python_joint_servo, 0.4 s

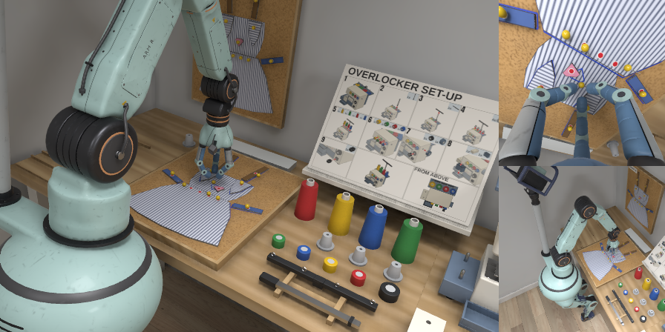R joints 1 22 124 0 26 -88, 376 -5 40, -1 0 -100, 5 100 0, 17, tips 0 -17 147, 14 8 146, -14 8 147. Torso joints 262. Base. Camera -525 -574 668, 78 40 -49, 50 -86 9
arm.servo_j([0.012, 0.386, 2.158, 0.001, 0.459, -1.536])
arm.gripper.move(0.017)
arm.move_thumb(0.000, -0.017, 0.147)
arm.move_index(0.014, 0.008, 0.146)
arm.move_middle(-0.014, 0.008, 0.147)
torso.move(0.262)
base.move(0.000, 0.000, 0.000)

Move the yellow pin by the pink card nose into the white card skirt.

arm.servo_j([0.015, 0.433, 2.155, 0.003, 0.415, -1.541])
arm.move_thumb(0.000, -0.016, 0.146)
arm.move_index(0.014, 0.008, 0.147)
arm.move_middle(-0.015, 0.009, 0.146)
